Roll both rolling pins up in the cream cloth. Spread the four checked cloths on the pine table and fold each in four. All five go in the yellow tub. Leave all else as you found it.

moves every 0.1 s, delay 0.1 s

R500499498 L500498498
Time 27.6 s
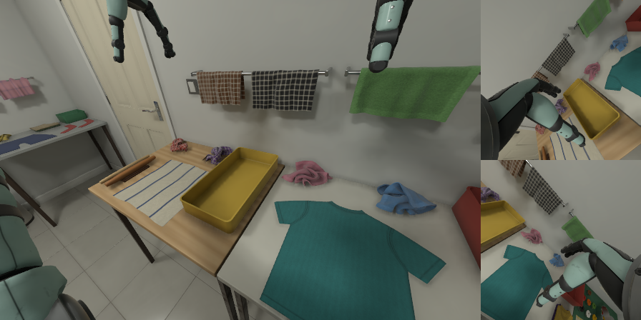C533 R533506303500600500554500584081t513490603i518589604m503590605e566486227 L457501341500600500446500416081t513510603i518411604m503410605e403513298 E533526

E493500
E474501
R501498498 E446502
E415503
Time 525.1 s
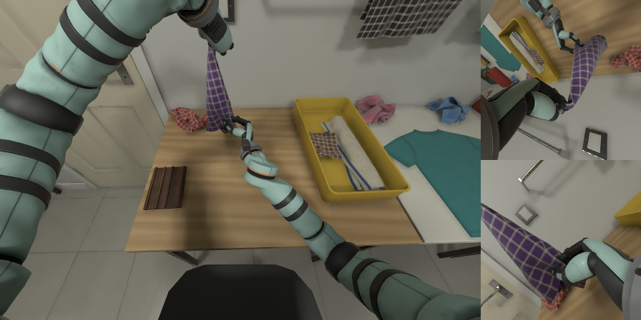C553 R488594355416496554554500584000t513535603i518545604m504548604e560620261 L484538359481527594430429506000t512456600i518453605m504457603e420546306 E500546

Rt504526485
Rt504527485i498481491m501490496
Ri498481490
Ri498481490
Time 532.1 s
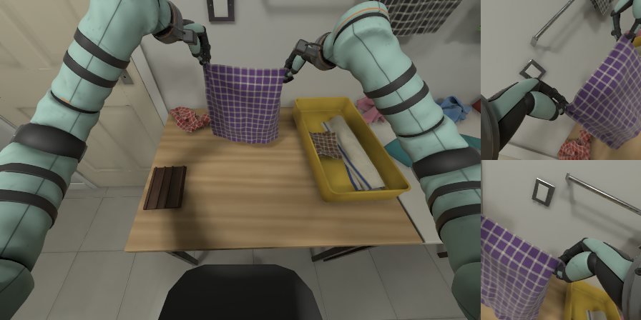C554 R529563365462590522506479598000t513537603i518543605m504544604e594568294 L476555366515597519468523408000t512455600i518454605m502458603e412562302 E500546

R501489501500492493500 L497503500496491490500
R500492501500494494500 L497502500497493492500t505480487i498522488
R500494501500496496500 L498501500498495494500
R500496499500497498500 L499500500499497497500t504479487
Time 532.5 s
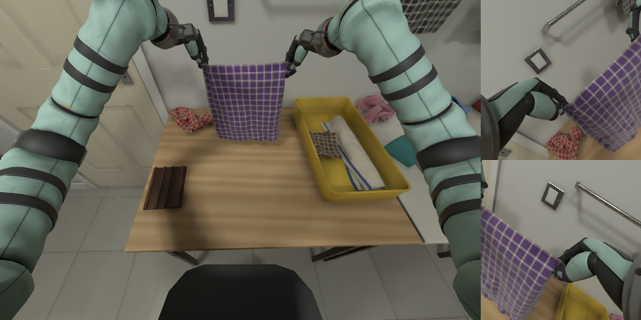C554 R530559366470594517492479598000t513537603i518543605m504544604e593564296 L475557366526595516484521403000t513455600i518455605m502458603e411564301 E500546

L500498499
R500498499 L500498498500500500500
L500498498m502507496
Li497523488
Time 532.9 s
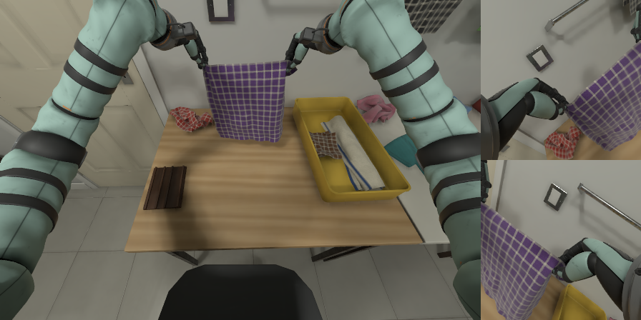C554 R530559366471594516489480597000t513537603i518543605m504544604e593563296 L474557366529594516488520403000t513455600i518454605m502457603e411565301 E500546

hold
hold
Lt504479486m501508496
hold
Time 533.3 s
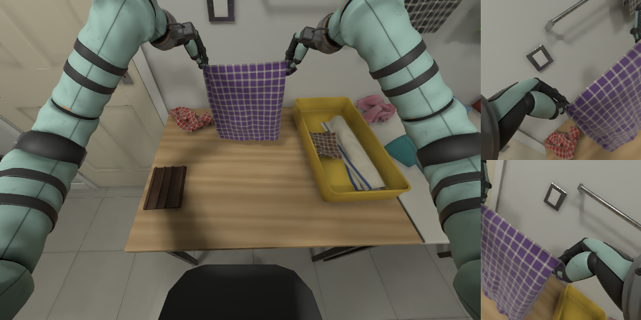C554 R530559366471594517489480597000t513537603i518543605m504544604e593563296 L474557366529594516487520403000t513455601i519454606m503457604e411565301 E500546

hold
hold
hold
hold
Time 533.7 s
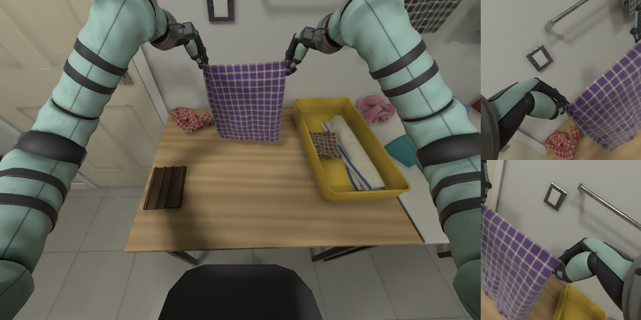C554 R530559366471594517489480597000t513537603i518543605m504544604e593563296 L475557366529595516487520403000t513455601i519455606m503457604e411565301 E500546

hold
hold
hold
hold
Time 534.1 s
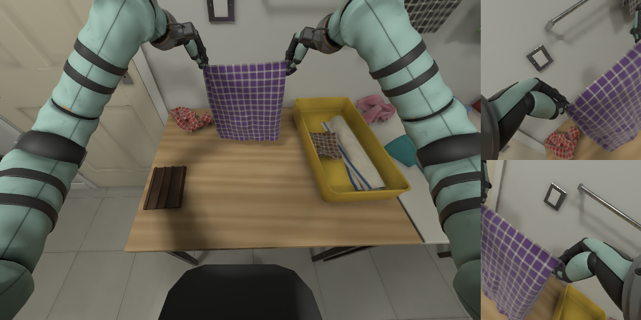C554 R530559366471594517489480597000t513537603i518543605m504544604e593563296 L474557366529595516487520403000t513455601i519455606m503457604e411565301 E500546

hold
R500503509502501500500 L500503510502499500500
R501507520505501500500 L501509521504498500500
R501513525506501500500 L501516525505498500500
